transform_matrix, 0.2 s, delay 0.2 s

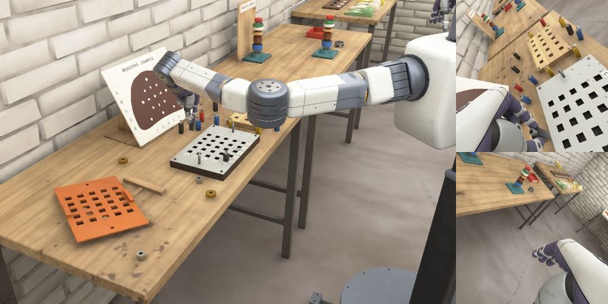R 398 -340 327, 0 0 -100, 88 -48 0, 96, tips 15 -12 123, 21 106 124, 4 106 125, -13 107 122, -28 104 102. L 466 617 121, 0 0 -100, -69 72 0, 3, tips 15 -33 124, 16 -57 125, 7 -44 68, -10 -40 60, -21 -40 54. Base. Camera -732 1107 726, 77 -40 -49, -46 -89 0
right matrix: 0.476 0.880 0.002 0.398 0.880 -0.476 -0.001 -0.340 0.000 0.002 -1.000 0.327; gripper: 0.096; thumb: 0.015 -0.012 0.123; index: 0.021 0.106 0.124; middle: 0.004 0.106 0.125; ring: -0.013 0.107 0.122; little: -0.028 0.104 0.102
left matrix: -0.721 -0.692 0.002 0.466 -0.692 0.721 0.005 0.617 -0.004 0.002 -1.000 0.121; gripper: 0.003; thumb: 0.015 -0.033 0.124; index: 0.016 -0.057 0.125; middle: 0.007 -0.044 0.068; ring: -0.010 -0.040 0.060; little: -0.021 -0.040 0.054
base: 0.000 0.000 0.000

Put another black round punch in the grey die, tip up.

right matrix: 0.476 0.880 0.003 0.398 0.880 -0.476 0.000 -0.340 0.001 0.003 -1.000 0.328
left matrix: -0.775 -0.633 0.001 0.425 -0.633 0.774 0.005 0.512 -0.003 0.003 -1.000 0.137; gripper: 0.000; thumb: 0.016 -0.041 0.122; index: 0.017 -0.050 0.123; middle: 0.007 -0.044 0.065; ring: -0.010 -0.041 0.057; little: -0.021 -0.041 0.051
